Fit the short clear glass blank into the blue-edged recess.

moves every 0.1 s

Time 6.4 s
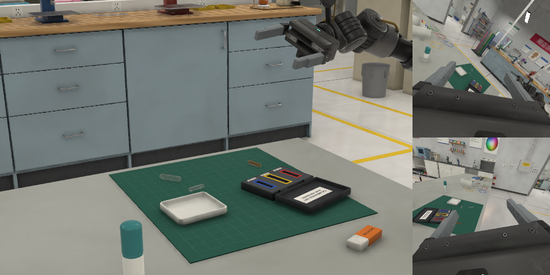C517 R538549540420507441443462573110e648571598 L570526412416507554548462579110e677547345

R500500500500500500460
R496501498501501498460
R489504494502502495460
R479507488503503491460
R471510483504505487460
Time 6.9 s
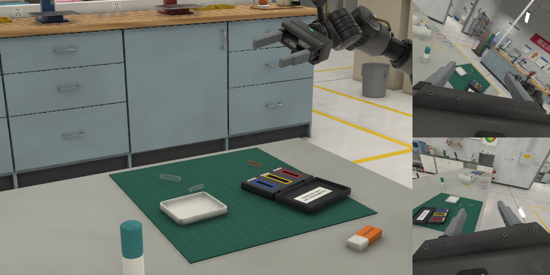C517 R532551537419516444442465573065e641571598 L570526412416507554548462579110e677547345

R467512479506506484460
R466513476507506483467
R468514473507505482500
R470514470507505482500
R474514468507505482500e417470482
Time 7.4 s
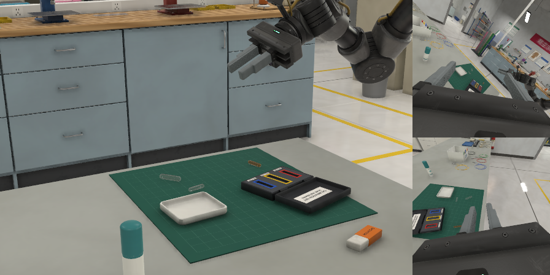C517 R517557525423543453440474576024e605564598 L570526412416507554548462579110e677547345

R477513466508505482500e417465473
R480513463508504482500e418454470
R483513462507504481500e423446467
R487513462507504481500e433444462
R489512460507503481500e442441459
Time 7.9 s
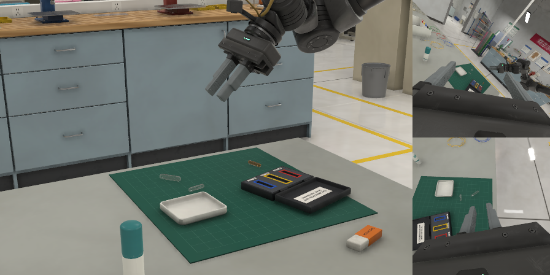C517 R506565507437570466439484578024e566542583 L570526412416507554548462579110e677547345

R491513459508503481500e451442455
R492514459508503481500e461448449
R494516460507502481500e471455446
R495520462507502481500e479461444
R494524466507501482500e486467443
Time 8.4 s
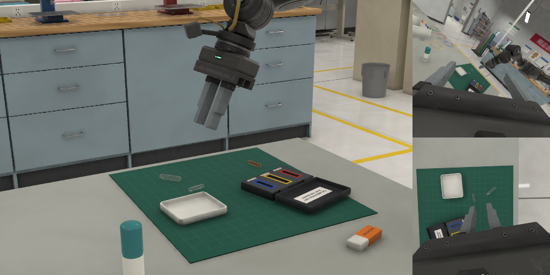C517 R501574485466592480440496580024e547517557 L570526412416507554548462579110e677547345

R495527471506501483500e493475443
R495529479504501488500e498484455
R496529486
R496526494
R498520498
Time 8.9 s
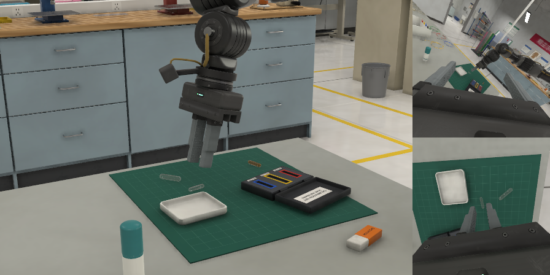C517 R499588477480597484440500580024e545512538 L570526412416507554548462579110e677547345

R499512500
R500505499
hold
hold
hold
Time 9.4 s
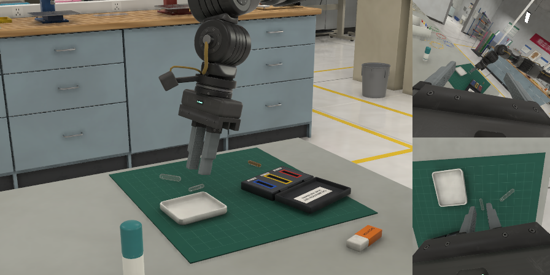C517 R499590476479597484440500580024e545513537 L570526412416507554548462579110e677547345

R500501501500500500492
R499506499
R499512498
R499514498
R498512499
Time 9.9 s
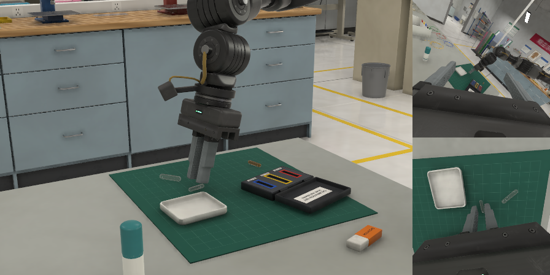C517 R498594476479597484440500580016e546515536 L570526412416507554548462579110e677547345

R498509500
R499507499
R500504499
hold
hold
R500500500500500500491
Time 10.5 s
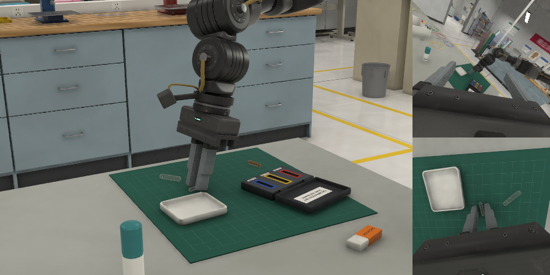C517 R498597475479597484440500580016e547517534 L570526412416507554548462579110e677547345

hold
hold
hold
R501499500500500500497
hold
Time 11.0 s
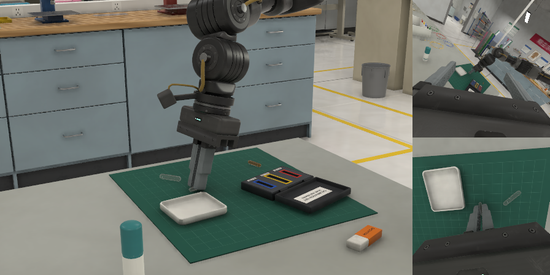C517 R498597475479597484440500580006e547517534 L570526412416507554548462579110e677547345

R500500501
R500500501500500500506
hold
R500500500
hold
hold
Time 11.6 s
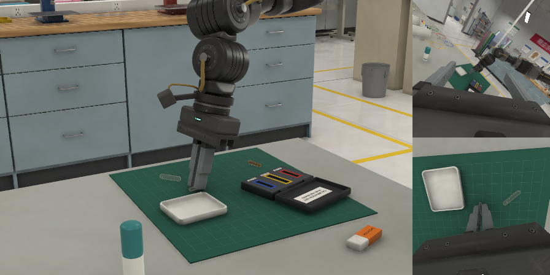C517 R498597476479597484440500580007e547517534 L570526412416507554548462579110e677547345

R501493500500501500500
R503486499500503500500
R503483500500509500500
R504486500501514500500
R506487500500518500500
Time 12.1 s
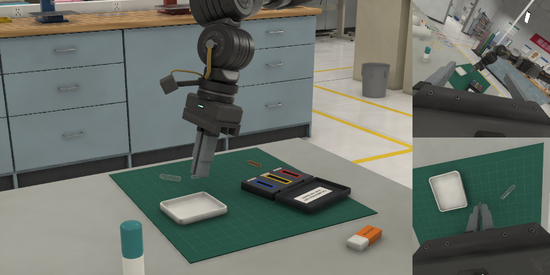C517 R499591475477597488452500588007e546515535 L570526412416507554548462579110e677547345

R508488499500519500500e499493495
R510490499500519500500e498489494
R512491498500519500500e499490492
R514493498500520499500e500492491
R514494498500520499500e500490489
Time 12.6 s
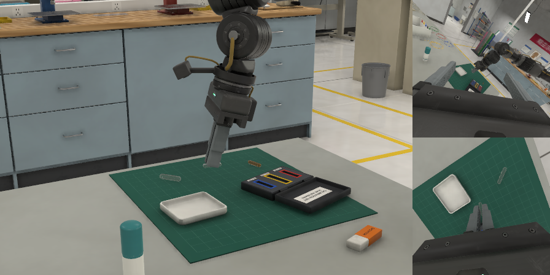C517 R505586474474597496486501599007e546511532 L570526412416507554548462579110e677547345

R514497498501519500500e501491488
R515498498501519500500e501491487
R515498498500519500500e501491486
R515499498500520499500e502492487
R515499498500520499500e503494485
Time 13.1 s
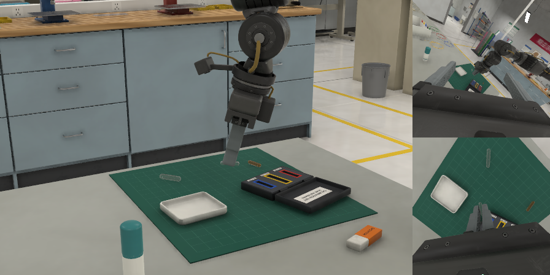C517 R512585473474597504516500599007e546506526 L570526412416507554548462579110e677547345

R516500498500520500500e503493485
R516501498500519500500e503490485
R516501498500520500500e503487484
R515501498500520500500e503488484
R516501498501519500500e505491484
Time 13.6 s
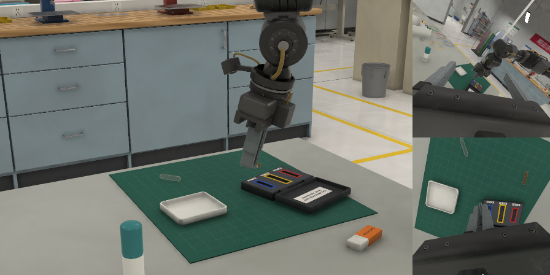C517 R520586472477597513552501585007e547501519 L570526412416507554548462579110e677547345

R515501498500518499500e504493484
R513501498500517499500e505492488
R512503499500515500500e504495488
R509502498500512500500e504493491
R509505498e502497492
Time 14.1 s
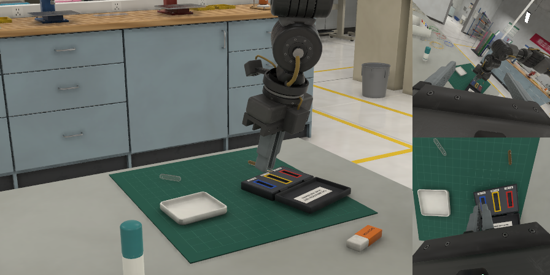C517 R526587471482597518573500569007e549498512 L570526412416507554548462579110e677547345

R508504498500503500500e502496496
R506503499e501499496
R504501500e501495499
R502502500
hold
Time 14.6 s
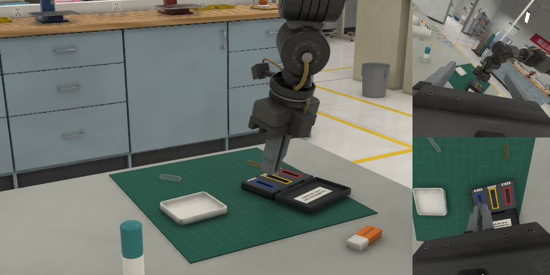C517 R529588470482597519574500568007e550496510 L570526412416507554548462579110e677547345

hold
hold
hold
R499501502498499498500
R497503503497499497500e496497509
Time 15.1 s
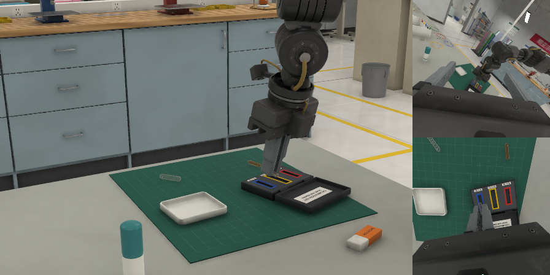C517 R529589470483597518573500568007e549496511 L570526412416507554548462579110e677547345

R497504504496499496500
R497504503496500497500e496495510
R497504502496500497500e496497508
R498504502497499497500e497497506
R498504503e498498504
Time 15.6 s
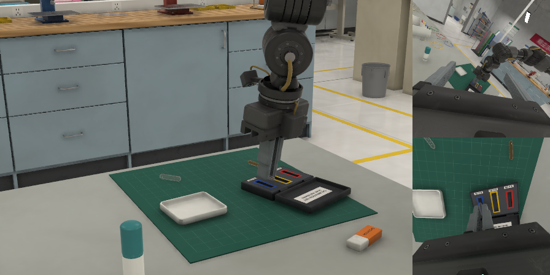C517 R527591472489599512572500569007e548495516 L570526412416507554548462579110e677547345

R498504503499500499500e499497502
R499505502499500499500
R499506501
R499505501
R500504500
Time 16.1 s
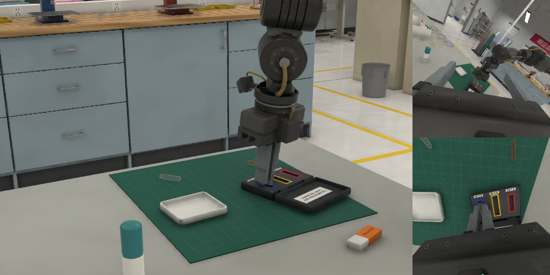C517 R526594473490599510572500569007e547495516 L570526412416507554548462579110e677547345

hold
hold
hold
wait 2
R500500500500500500514
hold
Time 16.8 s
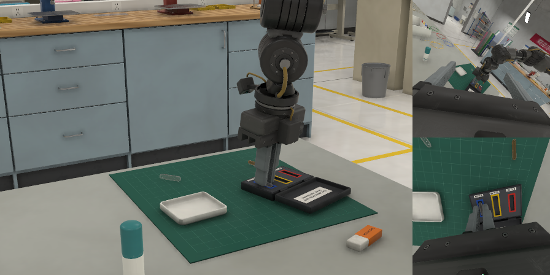C517 R526594472490599510572500569009e547496516 L570526412416507554548462579110e677547345

hold
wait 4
R500499501
R500495501
R500487500
R502476500
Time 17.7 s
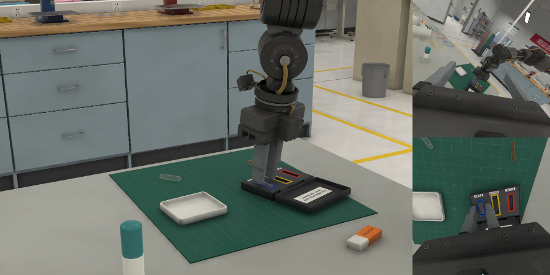C517 R526593473490599510572500569021e547494517 L570526412416507554548462579110e677547345

R503464500e499468504
R505455500e501458503
R506451501e503454504
R506455501e505458503
R505464501e505469502
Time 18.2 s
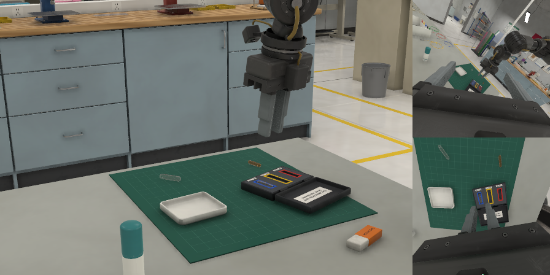C517 R529570473489599510572501569021e548475519 L570526412416507554548462579110e677547345

R503477500e504480501
R501489500e502491501
hold
hold
hold
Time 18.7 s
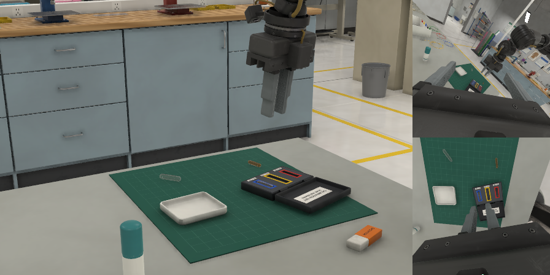C517 R530564473490599510572500569021e549469519 L570526412416507554548462579110e677547344

hold
hold
hold
hold
hold
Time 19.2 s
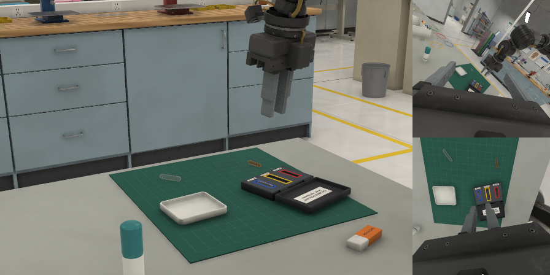C517 R530564473490599510572500569021e549469519 L570526412416507554548462579110e677547344

hold
hold
hold
hold
hold
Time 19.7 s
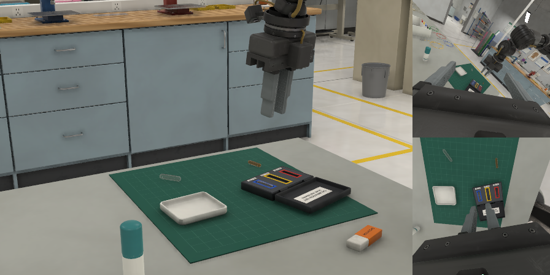C517 R530564473490599510572500569021e549469519 L570526412416507554548462579110e677547344

done
